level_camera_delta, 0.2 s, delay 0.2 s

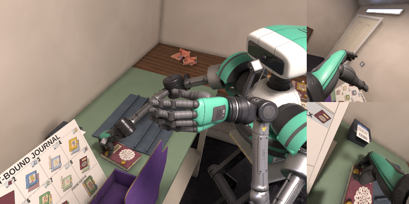R -152 937 971, 0 100 -1, -75 1 66, 7, tips 14 31 124, 16 60 125, 7 45 63, -10 43 56, -22 42 51. L 51 369 563, -89 11 44, 45 22 86, 96, tips 15 12 123, 21 -106 124, 4 -106 125, -13 -107 122, -28 -104 102. Base. Camera 979, 3 56 83, 100 -6 0

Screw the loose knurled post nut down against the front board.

R500499500501498500493t501501500i500499499m500499501r500499500l501499500 L499500500 B500500500
